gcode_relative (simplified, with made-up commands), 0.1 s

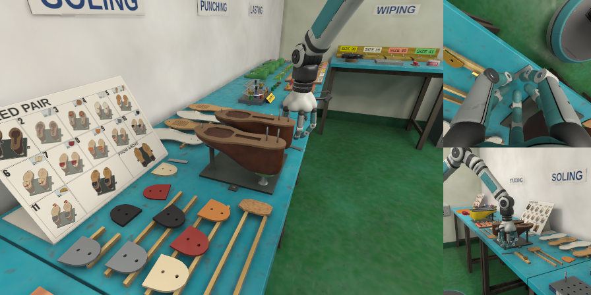R 427 -459 855, 0 0 -100, 34 94 0, 25, tips 0 -21 147, 20 -6 146, 12 17 146, -12 16 146, -20 -6 146. Base. Camera 356 332 1209, 36 -80 -48, -92 -40 -1

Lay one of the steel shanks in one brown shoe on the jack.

G91 G1 X0.0 Y0.0 Z0.0 A0.0 B0.0 C0.0 S27.0
M100 (thumb) 0.0 -1.6 0.5
M100 (index) 2.4 -1.0 1.0
M100 (middle) 1.0 1.4 0.5
M100 (ring) -0.9 1.4 0.4
M100 (little) -2.4 -0.9 1.0
